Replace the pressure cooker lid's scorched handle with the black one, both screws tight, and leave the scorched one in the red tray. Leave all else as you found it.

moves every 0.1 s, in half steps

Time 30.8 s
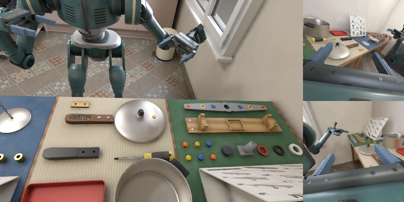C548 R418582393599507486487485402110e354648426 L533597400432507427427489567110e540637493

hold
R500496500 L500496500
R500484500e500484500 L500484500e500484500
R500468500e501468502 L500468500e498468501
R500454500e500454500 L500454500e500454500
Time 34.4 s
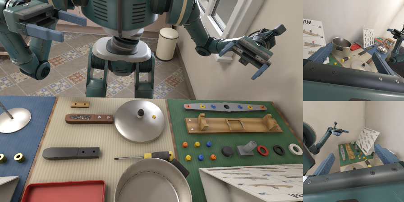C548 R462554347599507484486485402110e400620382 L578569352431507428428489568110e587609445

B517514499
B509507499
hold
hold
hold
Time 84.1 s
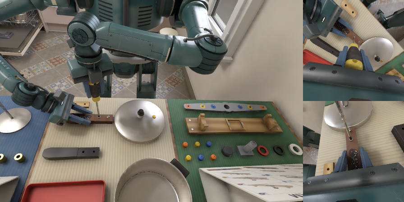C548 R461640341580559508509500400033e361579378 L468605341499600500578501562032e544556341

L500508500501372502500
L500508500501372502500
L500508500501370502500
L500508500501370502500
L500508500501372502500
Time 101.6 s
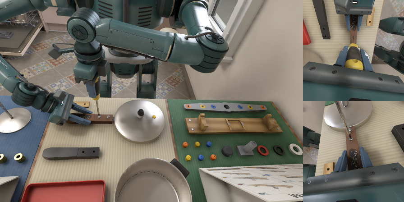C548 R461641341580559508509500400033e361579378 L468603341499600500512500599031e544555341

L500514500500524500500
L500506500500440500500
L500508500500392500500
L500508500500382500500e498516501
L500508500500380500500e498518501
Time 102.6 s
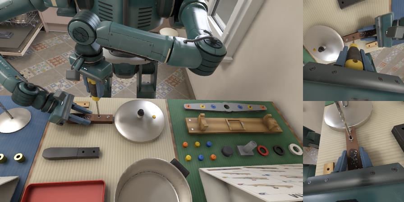C548 R461641341580559508509500400033e361579378 L468604341499600499410500543031e544558341

L500508500502380499500
L500508500500380500500
L500508500501380502500
L500506500501380502500
L500506500503378501500
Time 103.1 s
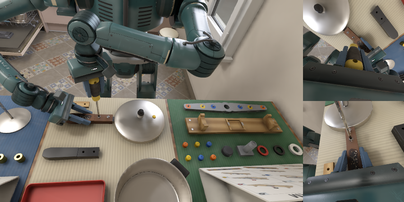C548 R461641341580559508509500400033e361579378 L468604341499600499424499435031e543559341

L500506500502386499500
L498506501502426499500
L500506500500470500500
hold
hold
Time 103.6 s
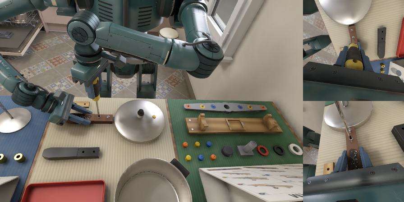C548 R461641341580559508509500400033e361579378 L468604341500600500468500405031e543560342

R500500500500500500517 L506482499501500502500
L518458501500502504500e528468499
L553446505497510514500e579462505
R502494499 L587454510497518523500
R502472499 L610466511498518529500
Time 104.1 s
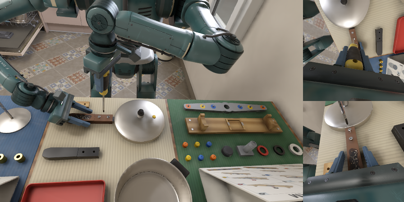C548 R461640341581559508509500400050e361579379 L478595342490599498461495408031e558555343

R504452498499500503500 L612476512497512532500
R509452500499498513500 L612480512496506535500
R517466504500498524500 L614484511496502535500
R527486506497498538500 L616490510498500536500
R533498505497500547500 L614496511498500536500
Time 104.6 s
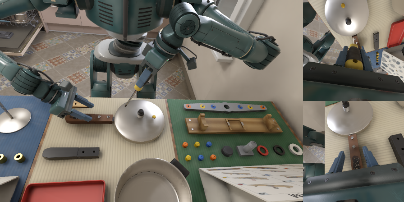C548 R463631341573568508510500401050e362575373 L505590344463593496459480411031e599563367

R536506502495500553500e561512414 L614506511497500534500
R536510502494502557500e581510401 L616516510497500532500
R536510502493502560500 L613524509497500532500
R534506503493502560500 L615526509497500532500
R534504503493500560500 L615524509497500532500
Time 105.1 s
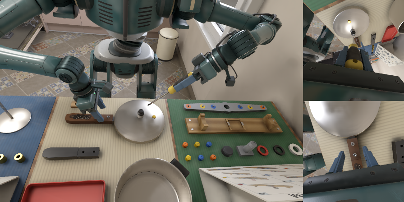C548 R473633342527596503510500401050e384578349 L537594347434575494469466411031e619560410

R532504503494500555500 L609522509496500530500
R520502502496500537500 L570514506495500519500
L528506503
hold
hold
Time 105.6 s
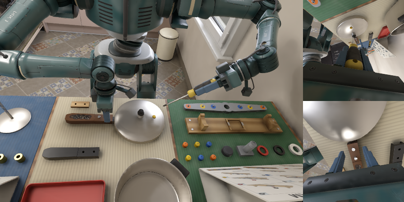C548 R477633342500600500510500400050e402577339 L553597348424565492474459412031e619552423

R501500502
hold
R501502502
R501502502
hold
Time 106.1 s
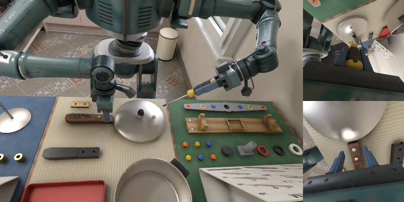C548 R477634343500600500510500401050e402577339 L553597349424565492474459412031e619552423

hold
R498510501500500500474
R497518499
R497522499501500502500
R499520498
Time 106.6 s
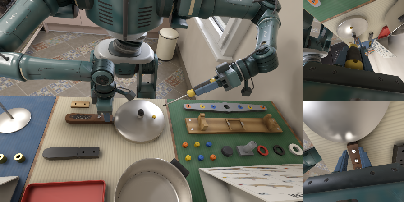C548 R477637342500600500510500401026e402579339 L552597349424565492474459412031e619552423

R500514500
hold
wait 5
R499498498
hold
hold
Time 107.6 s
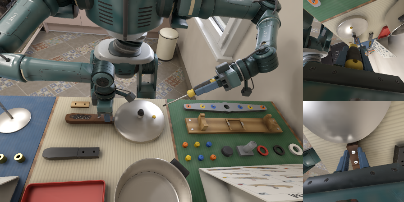C548 R477638342499600500510500401024e402579339 L552597349424565492474459412031e619552423

hold
R500500500500500500476
hold
hold
hold
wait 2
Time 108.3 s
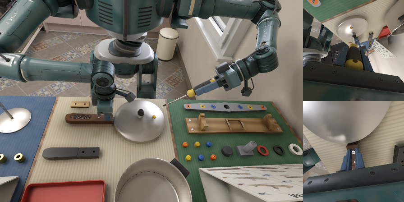C548 R477638342499600500510500401010e402579339 L552597349424565492474459412031e619552423

R501494502
R501480502
R500470500
R499468498
R497474477
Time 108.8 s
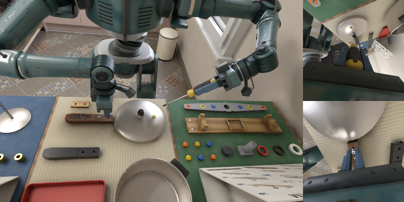C548 R477633342499600500510500401010e402577339 L552597349424565492474459412031e619552423

R490486441
R483496411
R481498401
R482496403
R481498408497500499500
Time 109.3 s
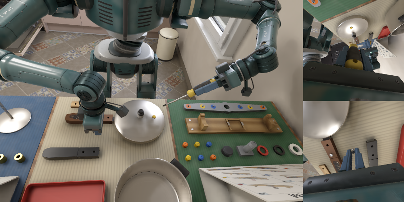C548 R473631319499600501510501401010e400573338 L552597349424565492474459412031e619552423

R484502418
R487508431
R493510455
R497506479
hold
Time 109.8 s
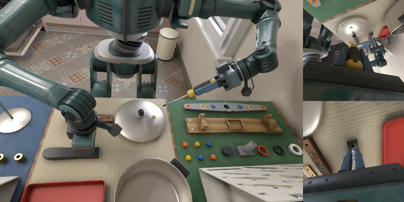C548 R470632307500600500510500401010e402572337 L552597349424565492474459412031e619552423

hold
hold
hold
R504508500
R510514502
R507520501
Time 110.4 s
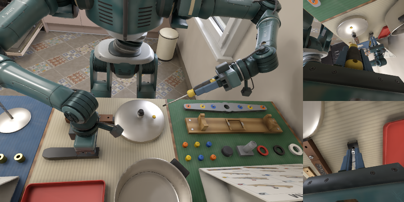C548 R472634307500600500510500401010e402573337 L552597349424565492474459412031e619552423

R503520501
R500520500
R500520500
hold
hold
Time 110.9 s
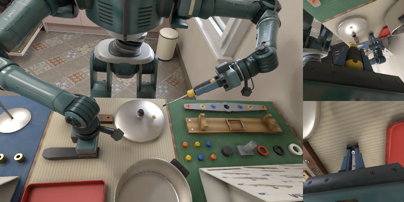C548 R472638307500600500510500401010e403575338 L552597349424565492474459412031e619552423

R500500500
hold
R500500500500500500514
hold
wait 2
R500496500
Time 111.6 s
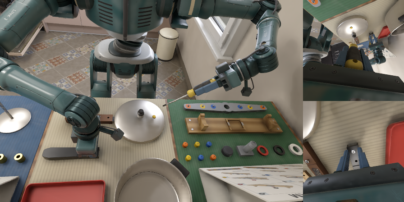C548 R472638307500600500510500401024e403575338 L552597349424565492474459412031e619552423

R500480504
R497466514
R496472545 L500498500
R491488580
R490498602
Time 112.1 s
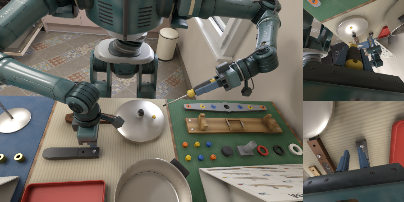C548 R471633316500600499510499401024e399573339 L553597348424565492474459412031e619552423

R491502609
R492502611
R490502602
R494502566503500501500
hold
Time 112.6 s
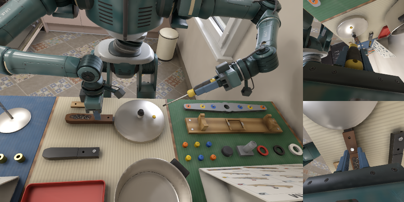C548 R469633341500600500510500401024e393576342 L552597349424565492474459412031e619552423

R501500502
hold
R500500500
R499510498
R499520498
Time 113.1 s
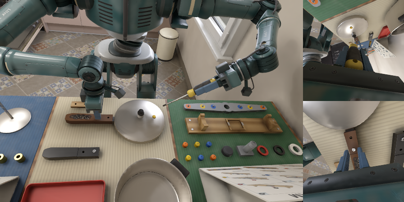C548 R469635342500600500510500401024e394577342 L552597349424565492474459412031e619552423

R500524500
R500520500
R500512500 L500500500
hold
hold
hold
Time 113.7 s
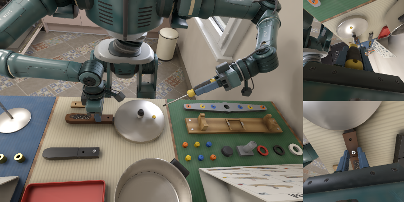C548 R469638342500600500510500401024e394579343 L552597348424565492474459412031e619552423

R500500500500500500476
hold
hold
hold
hold
hold
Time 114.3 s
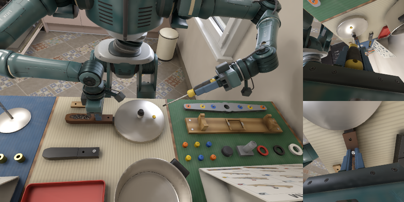C548 R469638342500600500510500401010e394579343 L552597348424565492474459412031e619552423

R500492500
R500480500
R500470500
R500468500
R497474477
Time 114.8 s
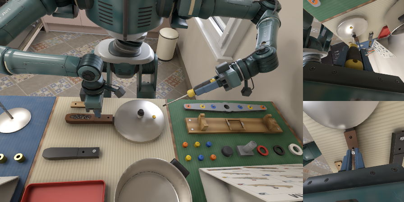C548 R469632341500600500510500401010e393576342 L552597348424565492474459412031e619552423

R490486441
R483494411
R481496401e494478496
R482496403497500499500
R482498405
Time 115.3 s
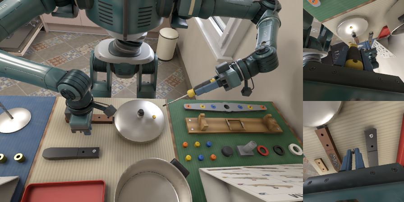C548 R464631319500600500510500401010e392572341 L552597348424565492474459412031e619552423

R485502417
R487508431
R492510456
R497506479
hold
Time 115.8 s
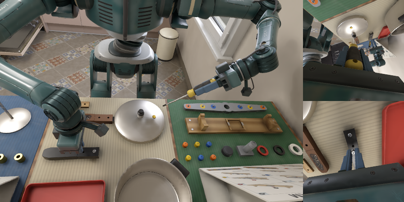C548 R462632306500600500510500401010e395571340 L552597348424565492474459412031e619552423

R500500500
hold
R503504501
R507510501
R508518503
R503520501
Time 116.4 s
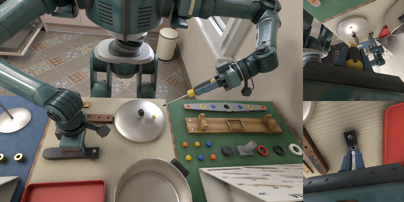C548 R463634306500600500510500401010e396572340 L552597348424565492474459412031e619552423

R500520500
R500520500
R501516502
R500508500
R500502500
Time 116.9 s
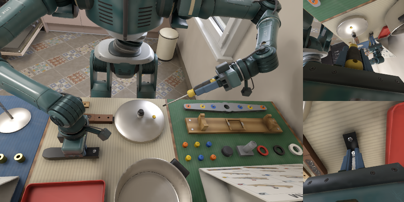C548 R463638306500600500510500401010e396574340 L552597348424565492474459412031e619552423

hold
hold
R500500500500500500540
R500500500500500500540
R500500500500500500540
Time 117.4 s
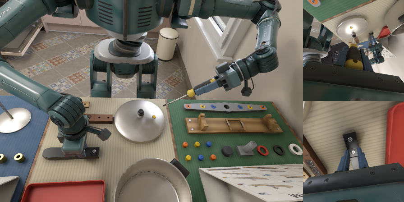C548 R463638306500600500510500401021e396574340 L552597348424565492474459412031e619552423

R500500500500500500535
hold
hold
hold
hold
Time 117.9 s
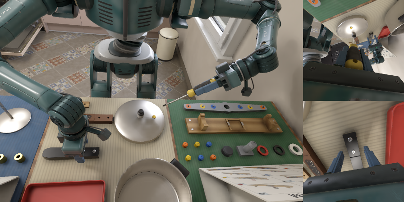C548 R463638306500600500510500401056e396574340 L552597348424565492474459412031e619552423

R500488500
R501466502
R505458515501500488500
R511468541503500472500
R515484565504500459500
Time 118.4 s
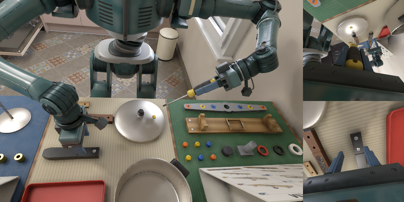C548 R465631312512599501510500401056e392572342 L552597348424565492474459412031e619552423

R520494581506500449500
R521498589506500443500
R523498593507500440500
R521496593507500440500
R520494592507500440500
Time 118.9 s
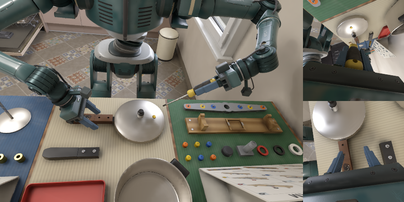C548 R471630335559580506510500400056e371578361 L552597348424565492474459412031e619552423

R515494570505500452500
R509498535502500475500
hold
R502500499
hold
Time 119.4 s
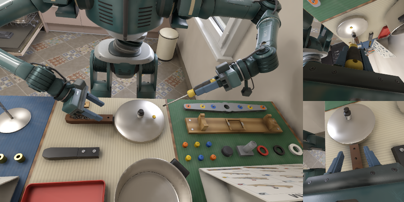C548 R472630342572569507510500400056e365580370 L552597348424565492474459412031e619552423

R503508501500500500496
R512526501
R513536501e513514490
R512538501
R507534501
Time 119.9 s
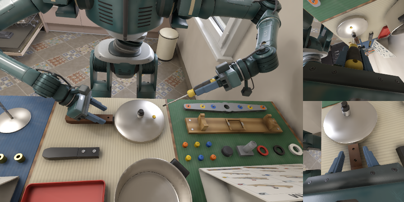C548 R475636342572569507510500400052e367582369 L552597348424565492474459412031e619552423

R505534502
R502526499
hold
hold
hold
R500500500500500500460
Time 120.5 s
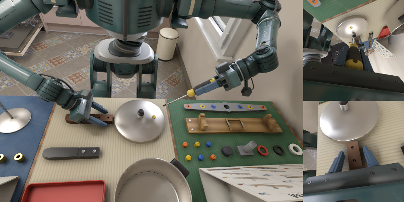C548 R475641342572569507510500400052e369585369 L552597348424565492474459412031e619552423

R500500500500500500460
R500500500500500500460
R500500500500500500460
R500500500500500500466
hold
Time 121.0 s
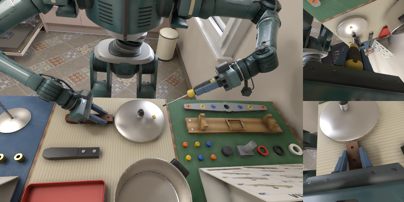C548 R475641342572569507510500400032e369585369 L552597348424565492474459412031e619552423

R500492500
R501478502
R501462497
R501450488
R500450470
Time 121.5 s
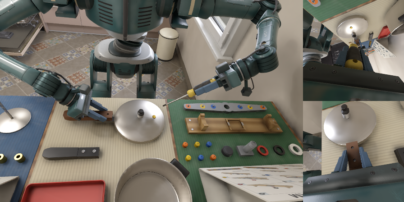C548 R475633341572569507510500400032e368582368 L552597349424565492474459412031e619552423

R499460444502502499500
R501476419502504499500
R501488403500506500500
R500498395499506503500
R500500391498506501500
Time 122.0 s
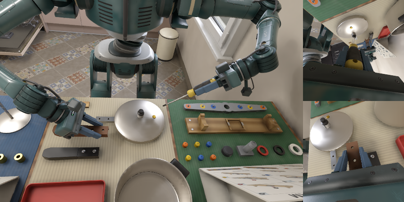C548 R475628318572570505506500400032e374582360 L552597348424565492474459412031e619552423

R500500391498506501500
R500500391500508500500
R500500391500508500500
R501500393498506501500
R500500395498506501500
